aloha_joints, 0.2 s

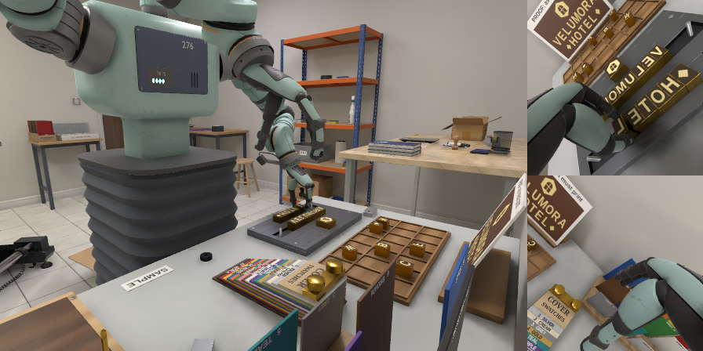R joints 100 52 -97 118 -147 82 -104, 467 -86 250, 0 0 -100, 100 0 0, 81, tips 13 -10 103, 18 89 104, 3 90 105. L joints -4 60 -42 136 26 -79 90, 272 249 35, -6 -2 -100, -100 -2 6, 11, tips 13 -23 104, 13 -56 105, 6 -37 53. Torso joints 322. Base. Camera 713 -421 303, -64 74 -22, 76 65 0
[-0.071, 1.050, -0.734, 2.370, 0.457, -1.387, 1.578, 0.14, 0.013, -0.023, 0.104, 0.013, -0.056, 0.105, 0.006, -0.037, 0.053, 1.749, 0.899, -1.687, 2.064, -2.568, 1.423, -1.820, 1.00, 0.013, -0.010, 0.103, 0.018, 0.089, 0.104, 0.003, 0.090, 0.105, 0.322, 0.000, 0.000, 0.000]

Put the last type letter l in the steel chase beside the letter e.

[-0.107, 1.032, -0.744, 2.367, 0.342, -1.353, 1.586, 0.00, 0.015, -0.035, 0.101, 0.015, -0.044, 0.102, 0.006, -0.038, 0.053, 1.749, 0.899, -1.687, 2.063, -2.568, 1.422, -1.821, 1.00, 0.013, -0.010, 0.103, 0.018, 0.089, 0.104, 0.003, 0.090, 0.105, 0.322, 0.000, 0.000, 0.000]
